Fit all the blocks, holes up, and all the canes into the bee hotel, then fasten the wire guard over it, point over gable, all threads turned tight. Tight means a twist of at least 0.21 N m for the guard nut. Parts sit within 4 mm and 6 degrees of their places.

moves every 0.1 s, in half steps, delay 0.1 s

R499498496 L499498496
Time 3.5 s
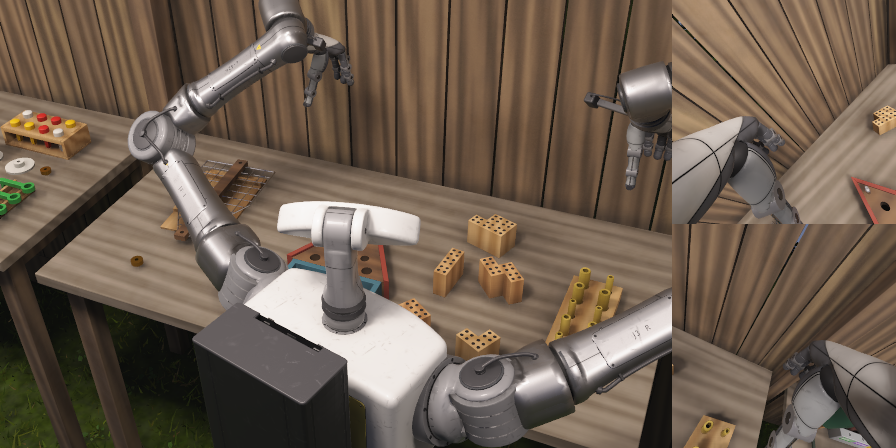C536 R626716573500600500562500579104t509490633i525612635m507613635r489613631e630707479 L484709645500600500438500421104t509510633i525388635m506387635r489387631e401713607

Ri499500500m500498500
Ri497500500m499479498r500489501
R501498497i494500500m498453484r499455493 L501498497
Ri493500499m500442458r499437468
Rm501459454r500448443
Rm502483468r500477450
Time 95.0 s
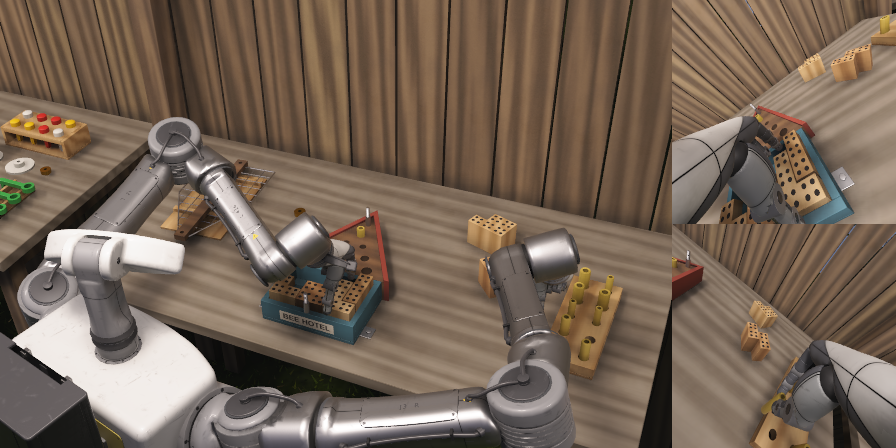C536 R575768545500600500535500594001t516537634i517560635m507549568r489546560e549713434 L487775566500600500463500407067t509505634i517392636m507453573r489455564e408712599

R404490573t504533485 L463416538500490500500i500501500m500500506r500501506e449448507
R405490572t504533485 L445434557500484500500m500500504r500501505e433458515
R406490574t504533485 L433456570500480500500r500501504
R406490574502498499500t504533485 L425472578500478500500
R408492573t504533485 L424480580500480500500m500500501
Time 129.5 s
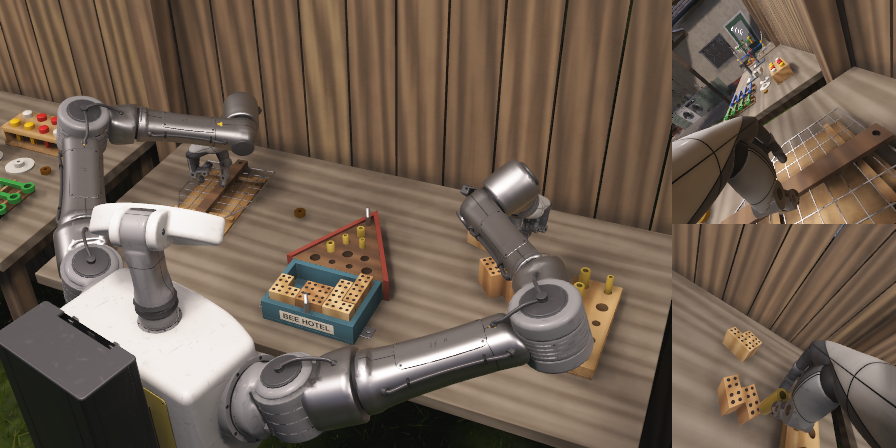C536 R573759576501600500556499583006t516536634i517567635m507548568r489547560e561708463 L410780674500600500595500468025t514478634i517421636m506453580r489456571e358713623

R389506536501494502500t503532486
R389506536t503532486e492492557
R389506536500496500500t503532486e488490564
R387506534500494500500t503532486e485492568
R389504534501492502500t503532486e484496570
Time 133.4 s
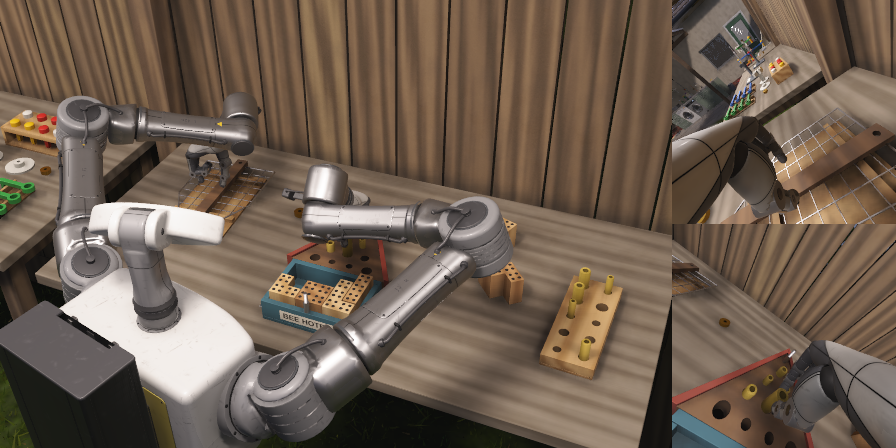C536 R491775604500600502545498589006t516536634i517567635m507548568r489547560e543711517 L410781674500600500595500468025t514478634i517421636m506453580r489456571e358713623

R500528496i500501500
R499510496
Rt500500499i500501500
hold
R501486497t499495500i500504500m500500501
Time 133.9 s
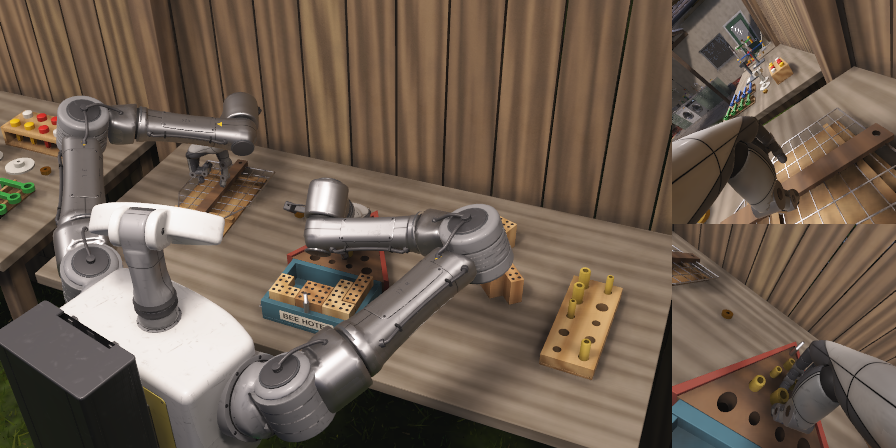C536 R491781604500600502545498589010t516534633i517570635m507548568r489547560e544714518 L410781674500600500595500468025t514478634i517421636m506453580r489456571e358713623

R501462497t499492501i500507500m500500502r500498505
R509444495500496500500t499494501i500505500m500499506r500497506
R524440491500492500500t499494500i500506500m500498508r500497507
R554452484498486501500t499493500i500507500m500499508r500499506
R586472478498480501500t499491500i500510500m499500506e544492425
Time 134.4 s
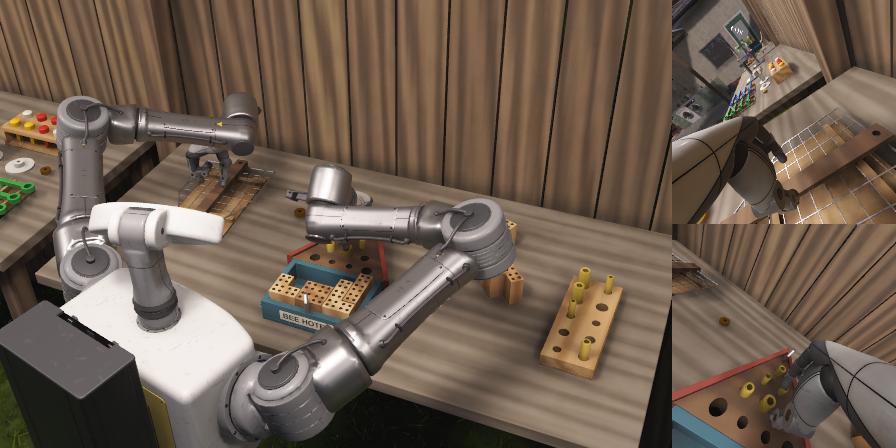C536 R493772603500600502542498591020t515526634i517577635m507547574r489544566e545709514 L410781674500600500595500468025t514478634i517421636m506453580r489456571e358713623

R607488472500474500500t498490500i499511500r500500503e550504412
R615496471500472500500t498489500i500511500m500500502e549512409
R613498470500472500500t498489500i500511500e539514417
R612496473500474500500i500506500e531512424
R611496471500474500500i500502500e525512431
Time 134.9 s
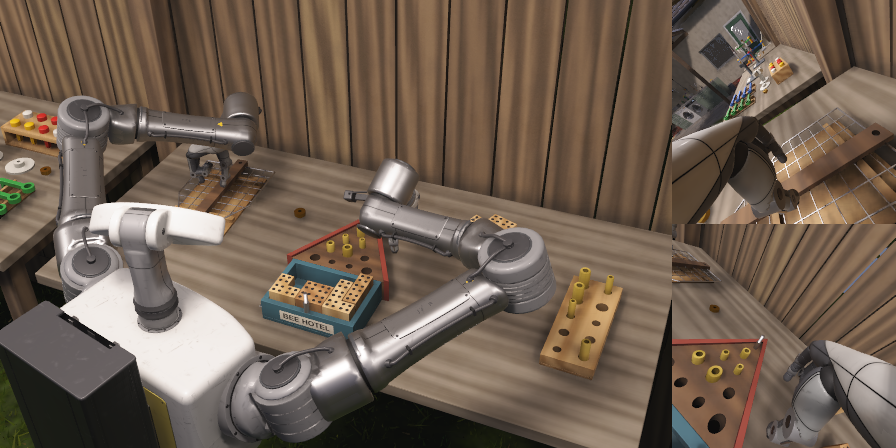C536 R519769597500600501521499598043t512511634i516593635m507547580r489544571e556709493 L410781674500600500595500468025t514478634i517421636m506453580r489456571e358713623

R611496471500474500500e518508442
R612498473500472500500e514508452
R612498473499472498500e510510464
R607506472499472498500
R600518475499474498500
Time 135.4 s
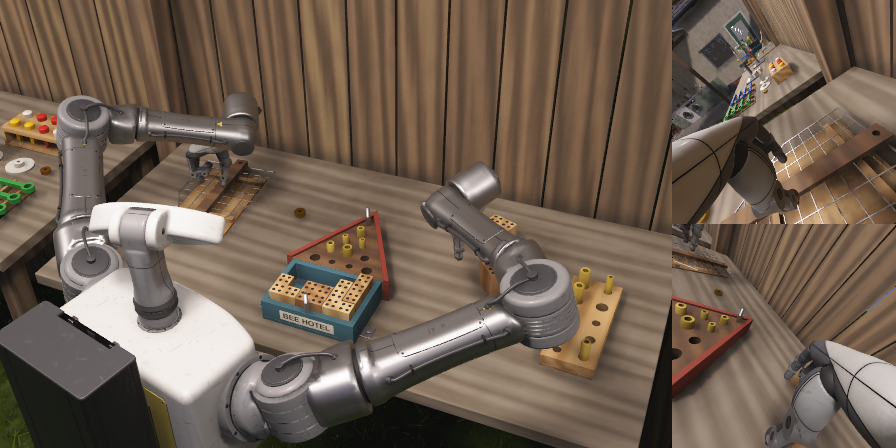C536 R548768591500600500497500600048t511507634i516596635m507547580r489544571e561711477 L410781674500600500595500468025t514478634i517421636m506453580r489456571e358713623

R576528480499480498500
R544532487499488498500
R519526493
R503512497
hold
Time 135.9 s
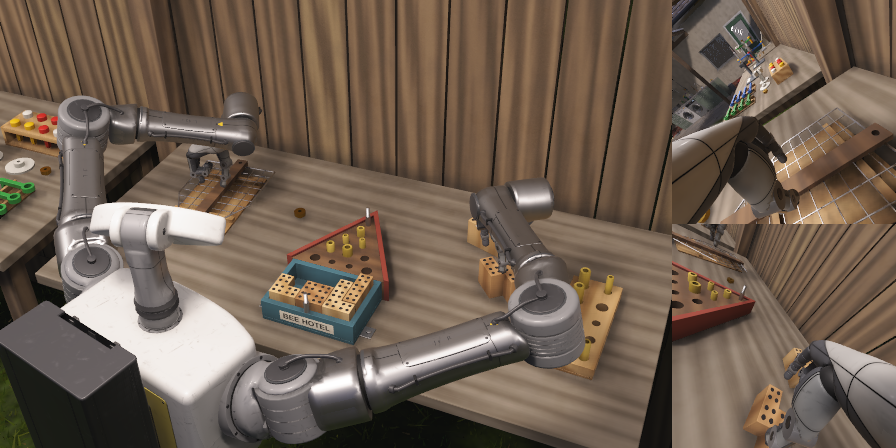C536 R565775587500600500482500598048t511507634i516596635m507547580r489544571e563718475 L410781674500600500595500468025t514478634i517421636m506453580r489456571e358713623

hold
hold
hold
R497498499
R496498500
hold
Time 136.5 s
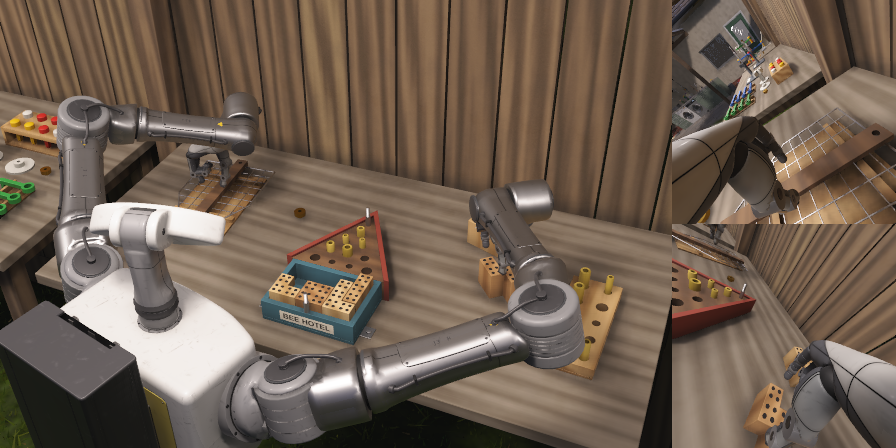C536 R565776587500600500482500598048t511507634i516596635m507547580r489544571e563718475 L410781674500600500595500468025t514478634i517421636m506453580r489456571e358713623

hold
hold
R499516496t500502500i500496500
R500532496501500502500t501505500i500493500
R500536496t501508500i500490500e502516506
R499530498t502510500i500490500e500510506
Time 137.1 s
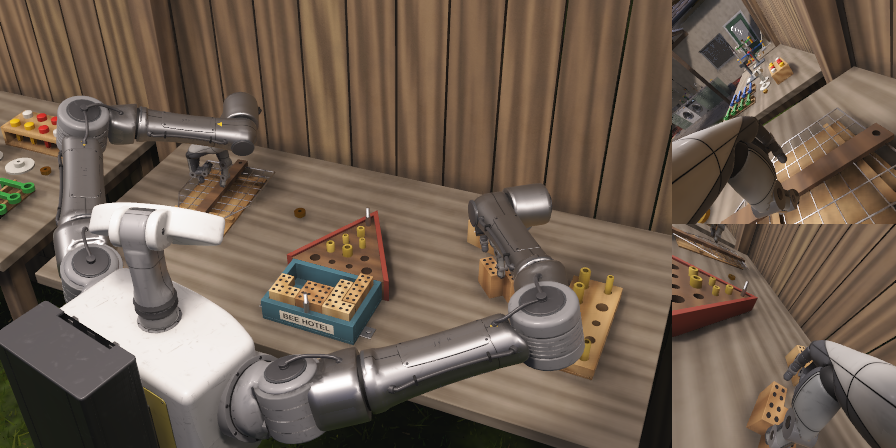C536 R565779587500600500482500598045t512509634i516592635m507547580r489544571e564720475 L410781674500600500595500468025t514478634i517421636m506453580r489456571e358713623

R497516497t502510500i500489500
Rt500503500i501495500
Rt501517498i502482497m500500497r500500498
Rt502530494i504470493r500500497
Rt503535491i504466490m500500496r500500497
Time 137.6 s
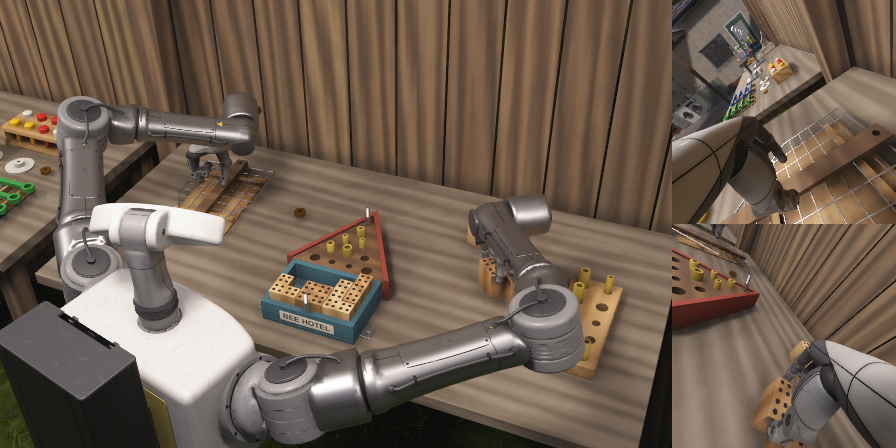C536 R565783586500600500482500598035t513514634i516585636m507547579r489544571e564721475 L410781674500600500595500468025t514478634i517421636m506453580r489456571e358713623

R499500498t503537491i504464490m500500497r500500497
Rt503536491i503464489m500500497r500500497
Rt503536491m500500497r500500497
R499496498t503536491m500500497r500501497
R493476498502498499500t503536491m500500497r500501497
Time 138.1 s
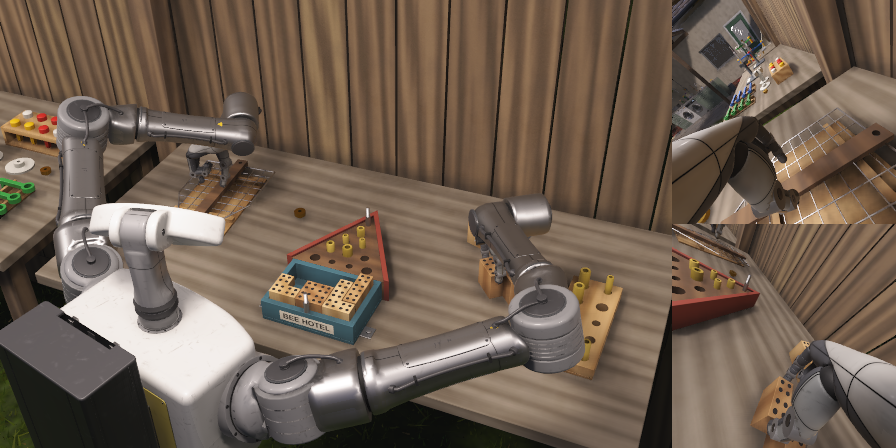C536 R565783586500600500482500598034t513516634i516584635m507547574r489544565e564721475 L410781674500600500595500468025t514478634i517421636m506453580r489456571e358713623

R481454496502496499500t503536491m500500497r500501497
R454436496500488500500t503536491m500500497
R425432494500478500500t503536491m500501497r500501498
R402442495500472500500t503536491
R393460494500470500500t502536491m500501499r500501499e493480515
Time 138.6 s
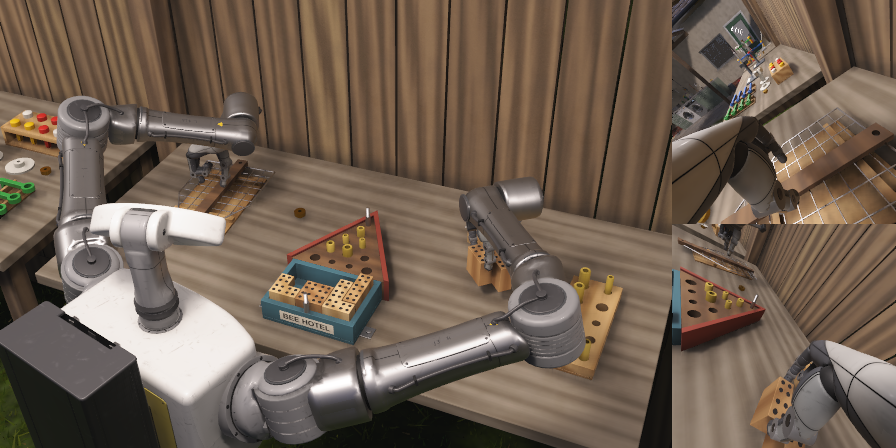C536 R556772586500600501474499596034t513515634i515584635m507547569r489545561e563716474 L410780674500600500595500468025t514478634i517421636m506453580r489456571e358713623

R388472493500470500500t502536491e493482520
R388478491499470503500t502536491e492486524
R386480492499470503500t502536491e492492531
R386480494501472502500t502536491e490490536
R386478494500472500500t502536491
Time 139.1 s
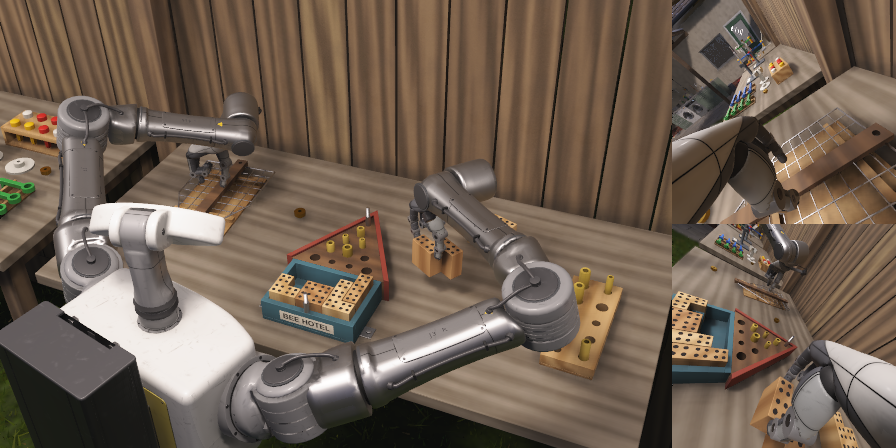C536 R528765585500600500449500586035t513515634i515584635m507548568r489546560e561711478 L410781674500600500595500468025t514478634i517421636m506453580r489456571e358713623

R386480492500472500500t502536491
R386480492501470502500t502536491
R386482492499470503500t502536491
R388480491499472503500t502536491e477488558
R390482492500472500500t502536491e473486559
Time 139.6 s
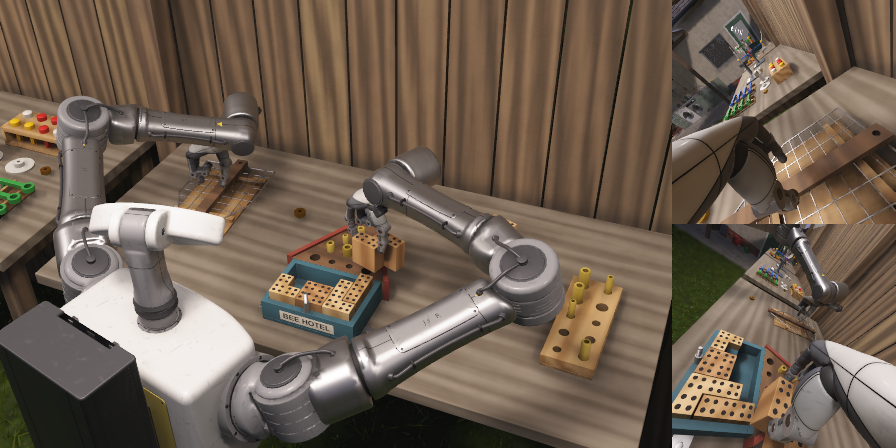C536 R495760583500600500427500568035t513515634i515584635m507548568r489546560e556707491 L410781674500600500595500468025t514478634i517421636m506453580r489456571e358713623

R393494494500472500500t501536491e474494561
R401510493501474502500t501536491e474504561
R436522494501484502500t501536491
R468528495501492502500t501536491
R492518495t501536491
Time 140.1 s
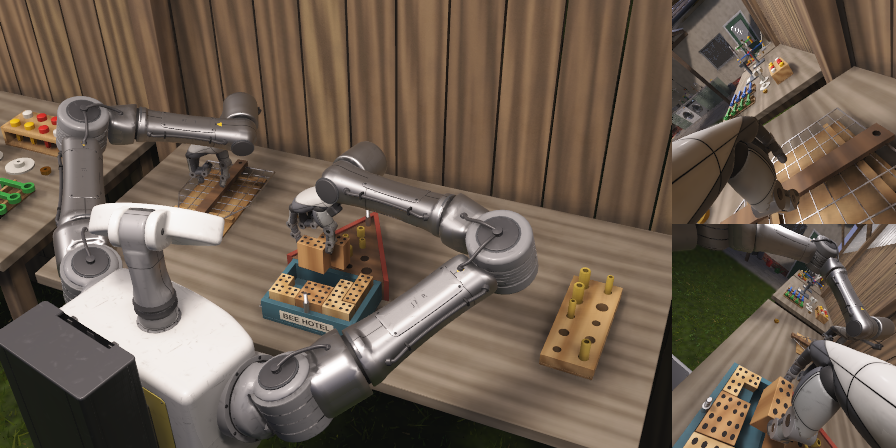C536 R473761582500600500415500553035t513515634i515584635m507548568r489546560e551706502 L410781674500600500595500468025t514478634i517421636m506453580r489456571e358713623

Rt501536491
R501498497t501536491
Rt501536491
Rt501536491
R500502496501496497500t501536491
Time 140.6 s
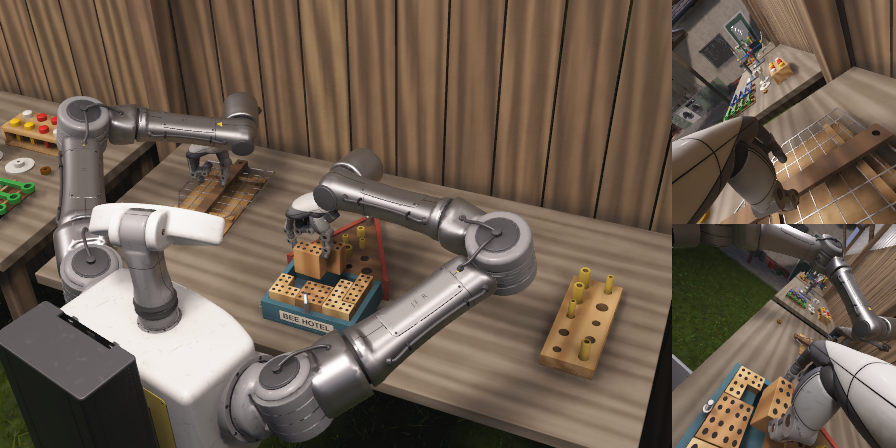C536 R472763582499600500415499552035t513515634i515584635m507548568r489546560e551708503 L410781674500600500595500468025t514478634i517421636m506453580r489456571e358713623

R500508496500492496500t501536491
R500512496501494497500t500536491
R500512496t500536491
R500512496t500536491
R500510496t500536491
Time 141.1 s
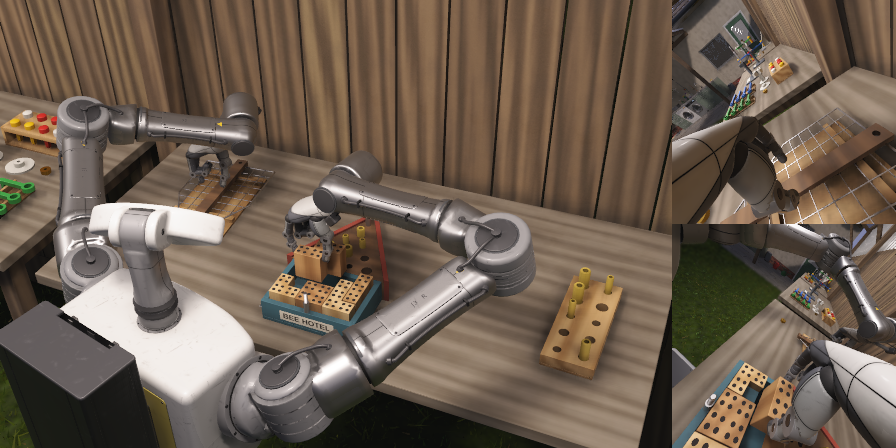C536 R472766582501600500413500549035t513515634i515584635m507548568r489546560e551709504 L410781674500600500595500468025t514478634i517421636m506453580r489456571e358713623

Rt500536490
R499500498t500536490
Rt500536491
Rt500536491
Rt500536491
Rt500536491
R500498496t500536491
R502498495t499536491
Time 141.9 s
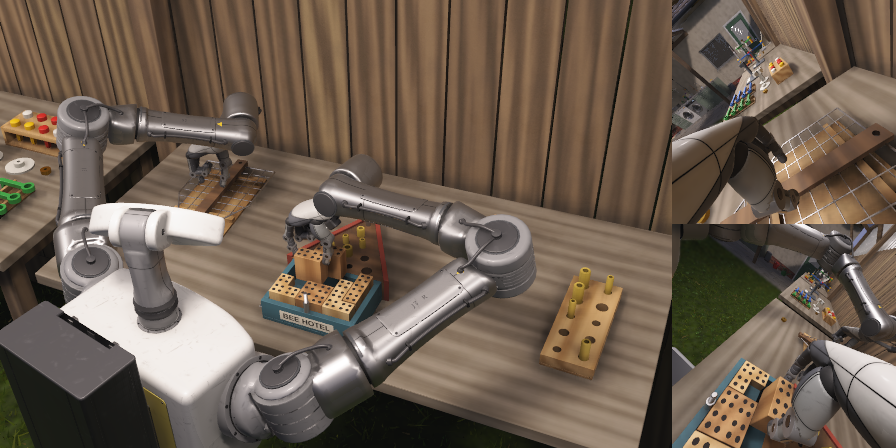C536 R472767582501600501413500549035t513515634i515584635m507548568r489546560e551710504 L410781674500600500595500468025t514478634i517421636m506453580r489456571e358713623

Rt499536491
Rt499536491
Rt499536491
Rt499536491
R499508496t499536491
R499528496t499536491
R500544496t499536491
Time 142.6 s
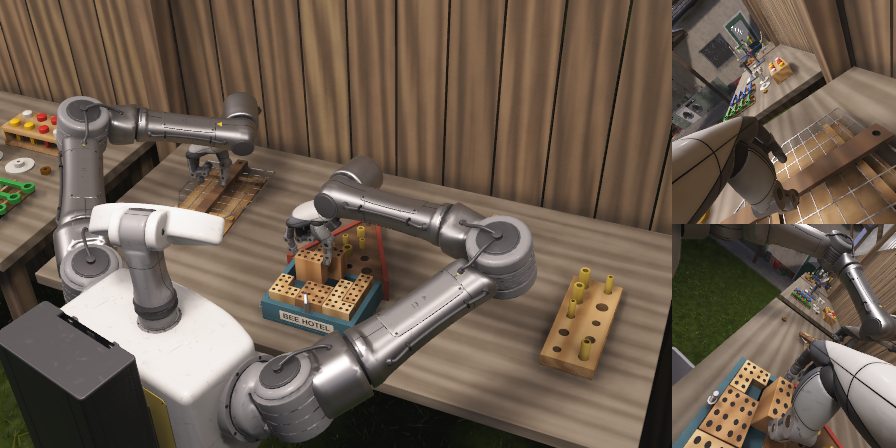C536 R472769581501600501413500549035t513515634i515584635m507548568r489546560e551711504 L410781674500600500595500468025t514478634i517421636m506453580r489456571e358713623

R501550497502500499500t499536491
R501546497t499519497i503481497e503522507
R499538498t500501500i500499500
R499524496t500499500i500501500
hold
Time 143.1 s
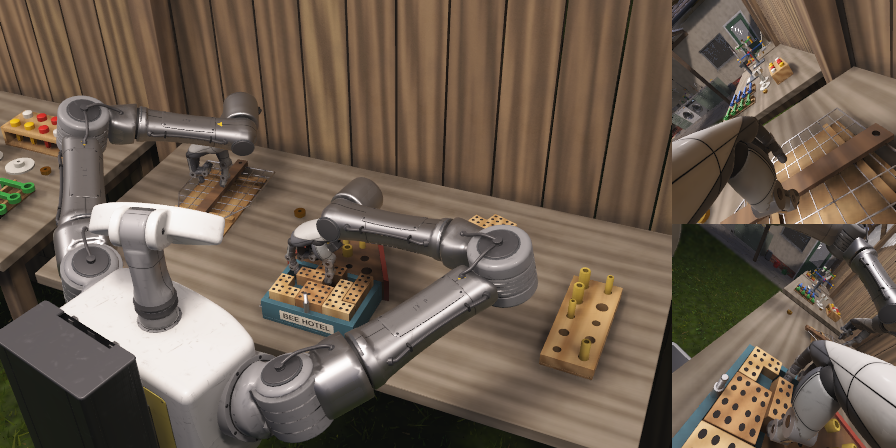C536 R472780581501600501413500549037t512513634i516585635m507548568r489546560e552716506 L410781674500600500595500468025t514478634i517421636m506453580r489456571e358713623

Rt500500499i500501500
R501498497t500499500
R499496498498500494500t499496500i500504500m500500501r500500501
R497490499491500482500t499495500i500507500m500499506r500498505
R496484500487500473500t500498500i501505500r500497507
R492482501486500469500i501501500m500500507r500498507
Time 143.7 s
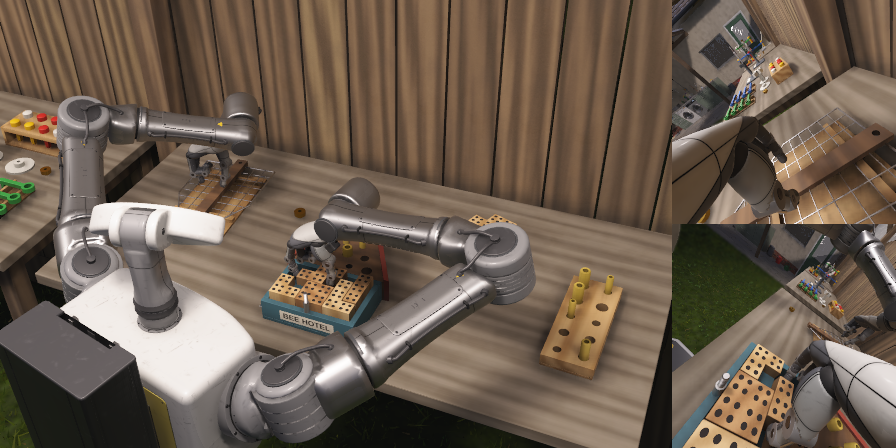C536 R472781581506600498413506549043t512509634i515590635m507548570r489545562e551715508 L410781674500600500595500468025t514478634i517421636m506453580r489456571e358713623

R497486499489500476500t500502500m500500506r500500505
R506492493m500500505r500500504
R517498489499500496500m500500503
R527498486
R527498486m500500501e514500480
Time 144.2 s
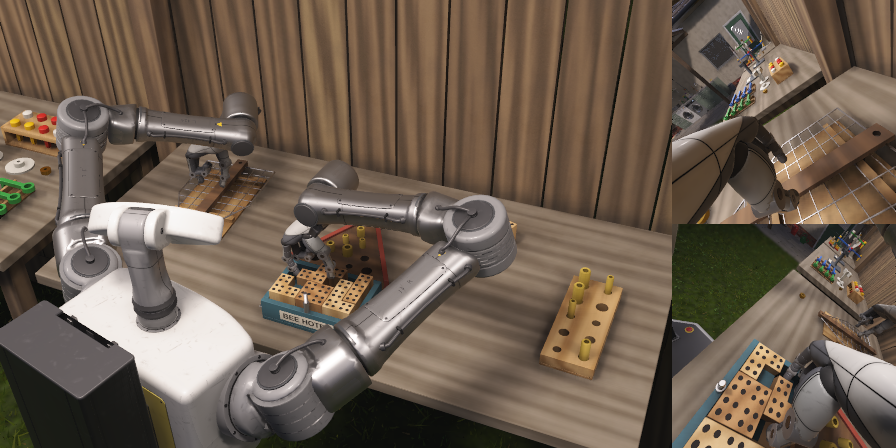C536 R474778580523597491415524548043t512510634i516592635m507547579r489543571e546707512 L410781674500600500595500468025t514478634i517421636m506453580r489456571e358713623

R523498487e511500483
R517500489e508502488
R512500491
Ri500499500
R502498495
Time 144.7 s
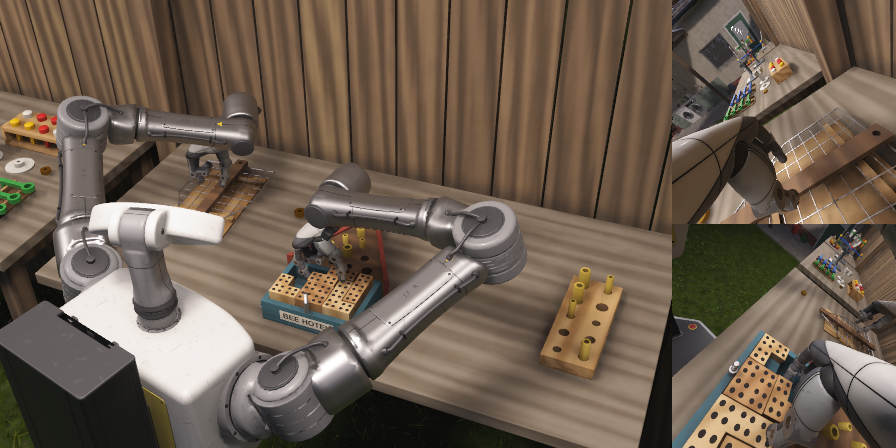C536 R479778578523597491415524547043t512510634i516592635m507547580r489543571e548707509 L410781674500600500595500468025t514478634i517421636m506453580r489456571e358713623

R499494498
R494490500
R492476501t500496500i500503500
R496458500i500504500
R510448503501506502500
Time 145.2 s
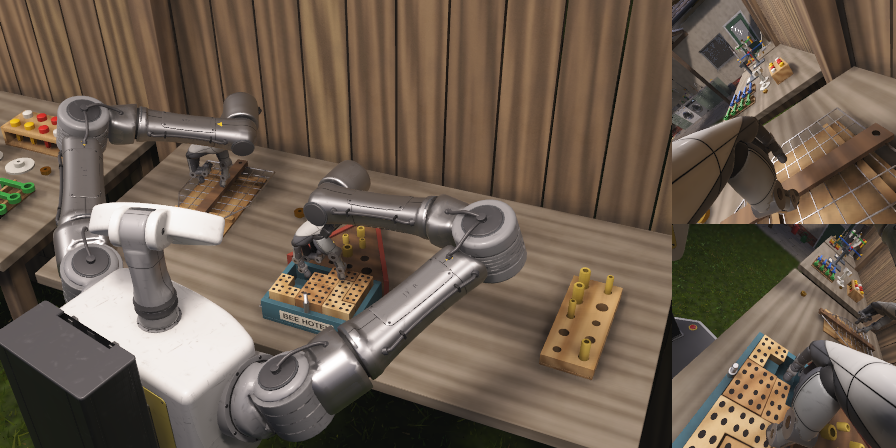C536 R478776579523597491415524547044t512510634i516592635m507547580r489543571e547706509 L410781674500600500595500468025t514478634i517421636m506453580r489456571e358713623

R530446512501518504500
R548458520501530504500e507482474
R559474527503536503500e508488476
R564488529503538503500e511498479
R566496528503538503500e511504483
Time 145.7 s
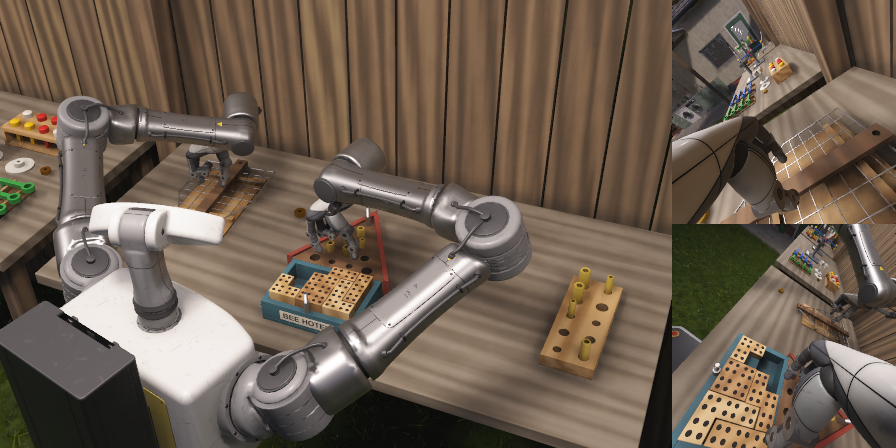C536 R486765583518598488425522563048t511507634i516595635m507547580r489543571e548701504 L410781674500600500595500468025t514478634i517421636m506453580r489456571e358713623

R566500528503538503500e510506486
R566502528505538502500e510506486
R566500528505536502500e508506488
R566502526505536502500
R566502528505538502500
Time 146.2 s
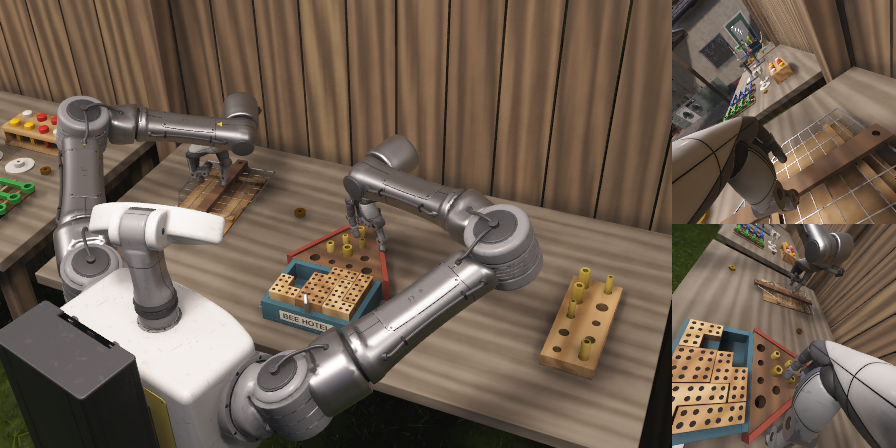C536 R505765592510599486453517586048t511507634i516595635m507547580r489543571e551702498 L410781674500600500595500468025t514478634i517421636m506453580r489456571e358713623

R566502528504538500500
R566500528504538500500
R564502527506538500500
R564502527506538500500e500502504
R566502526506538500500e497500508
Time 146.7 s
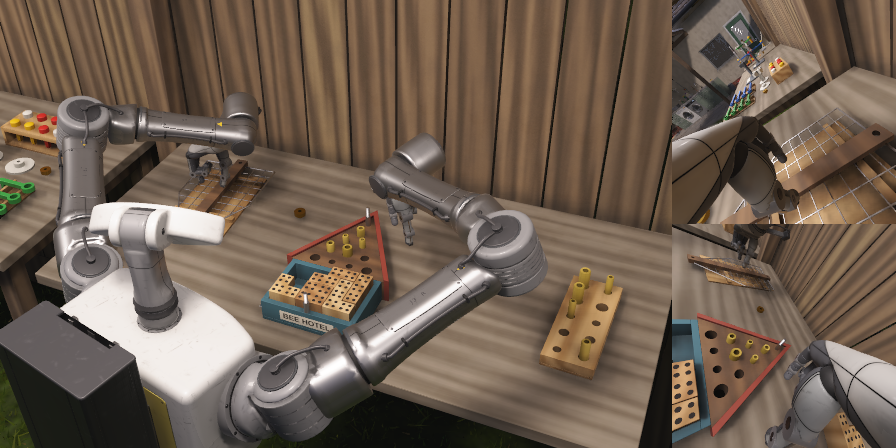C536 R520766599504599487481514597048t511507634i516595635m507547580r489543571e552703497 L410781674500600500595500468025t514478634i517421636m506453580r489456571e358713623

R566500528506538500500
R564502529506538500500
R564502527506538498500
R564502527506538498500
R564502527506538498500
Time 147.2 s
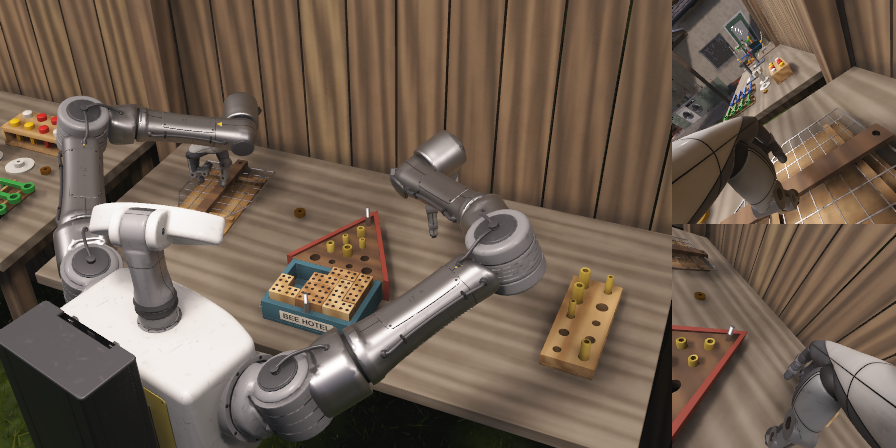C536 R537767608499600491516509598048t511507634i516595635m507547580r489543571e551704499 L410781674500600500595500468025t514478634i517421636m506453580r489456571e358713623

R564502527506538498500
R564502527506538498500e486506531
R562500528506538498500
R562500528505538496500
R562506528505538496500
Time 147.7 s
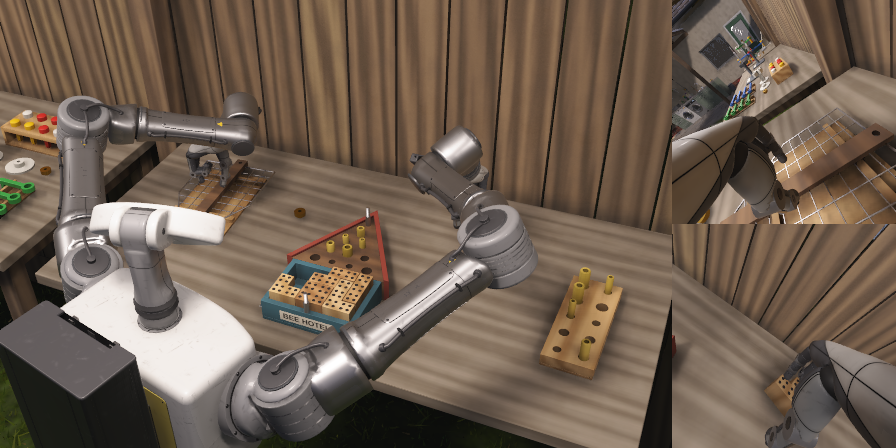C536 R554767616497600495548505587048t511507634i516595635m507547580r489543571e549706506 L410781674500600500595500468025t514478634i517421636m506453580r489456571e358713623

R562514528505538496500
R559524525505538496500
R546530519504530494500
R528534511502518495500
R512526504501508497500
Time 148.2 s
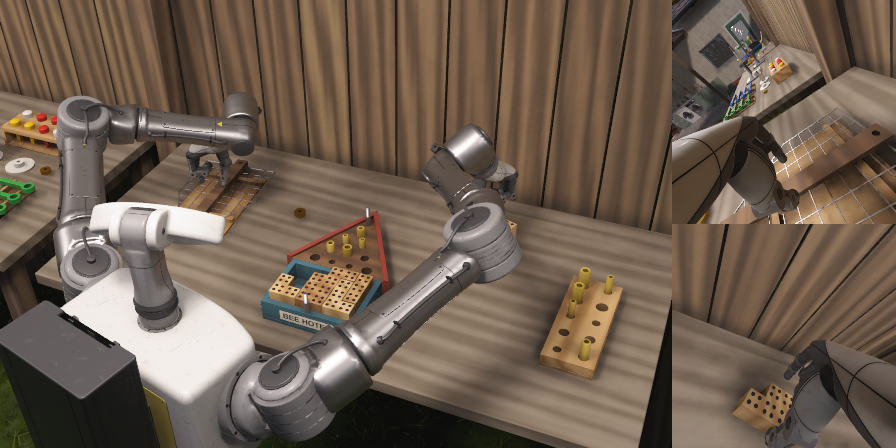C536 R570772623499600499574501567048t511507634i516595635m507547580r489543571e545712516 L410781674500600500595500468025t514478634i517421636m506453580r489456571e358713623

hold
hold
hold
hold
R500516496t500501500i500498500
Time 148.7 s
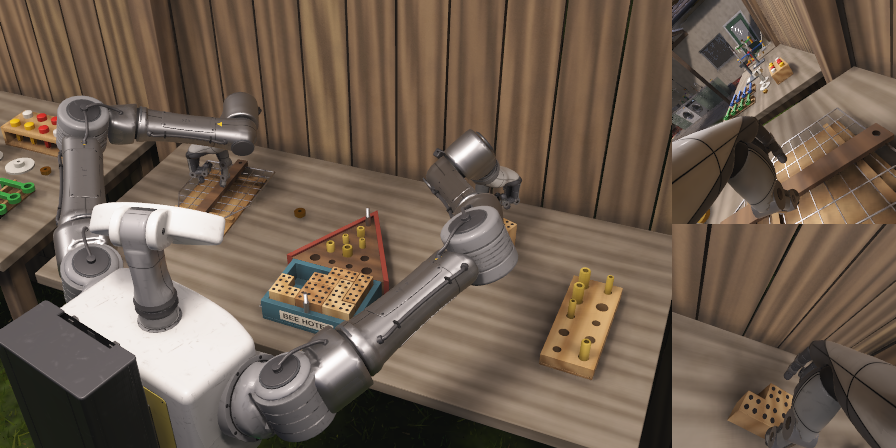C536 R571776624500600500576500565048t511507634i516595635m507547580r489543571e545714517 L410781674500600500595500468025t514478634i517421636m506453580r489456571e358713623

R500534496502502499500t501505500i500494500e499518509
R500538496t501508500i500491500
R499528498t502510500i500490500
R500516496t502511500i500489500
Rt500499500i500499500
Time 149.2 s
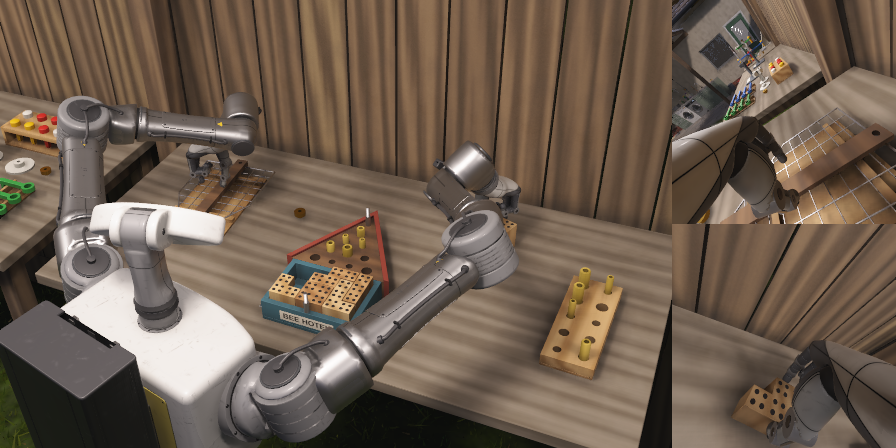C536 R571782624500600500577499564037t513513634i516586635m507547580r489543571e545717517 L410781674500600500595500468025t514478634i517421636m506453580r489456571e358713623

Rt500511499i501487498m500500499r500500499
Rt501525496i503474495m500500496r500500497
Rt503536492i504465491
Rt503535492m500500497r500500497
Rt503537491i504465490m500500497r500500497
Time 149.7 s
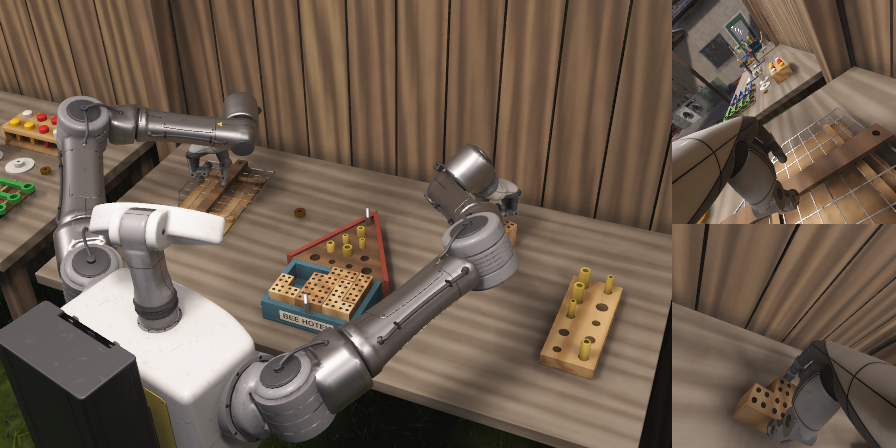C536 R572783624500600500577499564034t513515634i517583635m507547576r489543568e545718517 L410781674500600500595500468025t514478634i517421636m506453580r489456571e358713623

Rt503537491m500500497r500500497
R499496496t503537491m500500497r500500497
R494478496500498500500t503536491m500500497r500501497
R489460493500492500500t503536491m500500497r500501497
R481452490500480500500t503537491m500500497r500501497
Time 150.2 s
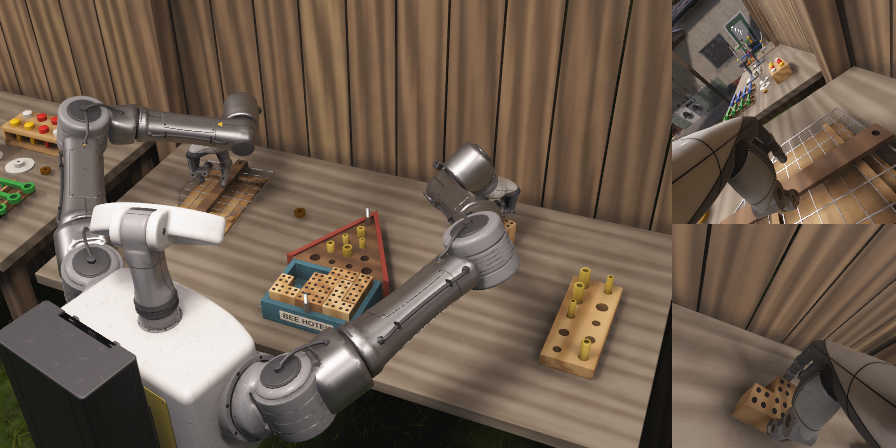C536 R571781624500600500576500565034t513515634i517583635m507547572r489544564e545717517 L410781674500600500595500468025t514478634i517421636m506453580r489456571e358713623

R475458486500468500500t503536491m500500497r500501498
R471464485500462500500t503537491m500501498
R468470484501460502500t503537491m500501498r500502499e512486476
R466476485501460502500t503537491m500501499e510488477
R464480484501460502500t503537491e509490479
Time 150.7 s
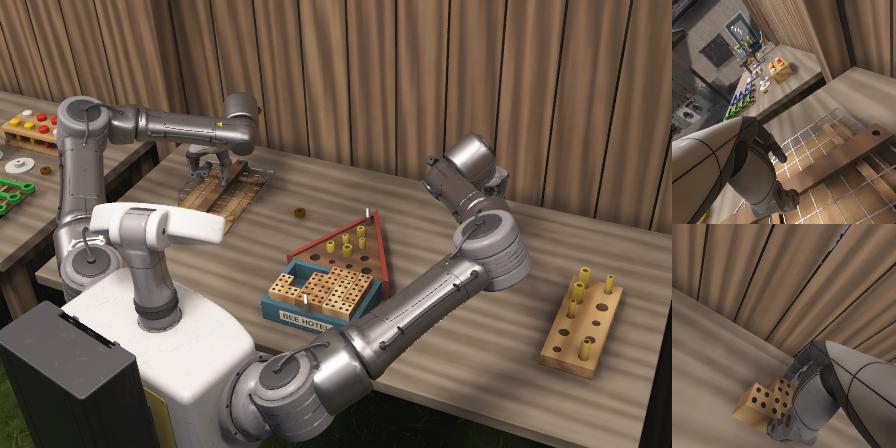C536 R564772621500600500553500585035t513515634i517583635m507548568r489546561e549711510 L410781674500600500595500468025t514478634i517421636m506453580r489456571e358713623

R461482483500462500500t503537491e510498481
R459484483500462500500t503537491e509500484
R461486483501460502500t503537491
R461488481499460503500t503537491
R461490481498460501500t503537491
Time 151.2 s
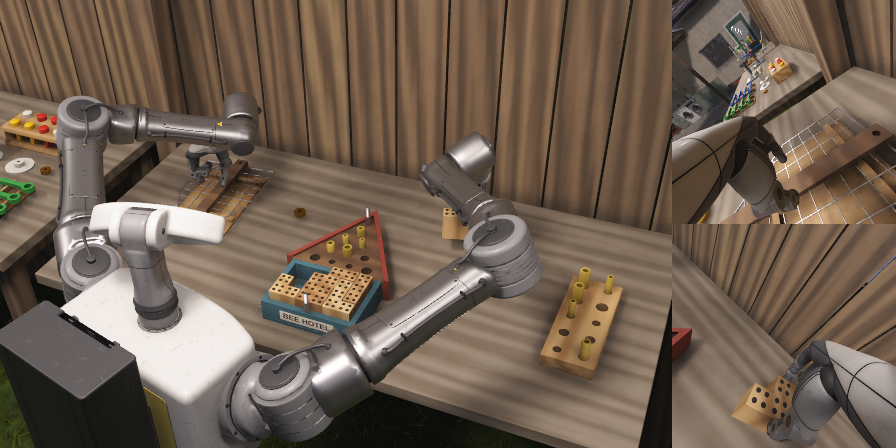C536 R554768617500600501520499598035t513515634i517583635m507549568r489547560e552709503 L410781674500600500595500468025t514478634i517421636m506453580r489456571e358713623

R459492481500460500500t503537491
R459492481501462502500t503537491
R459490481501462502500t503537491
R459490481498460501500t503537491
R459492483498460501500t503537491e500514506
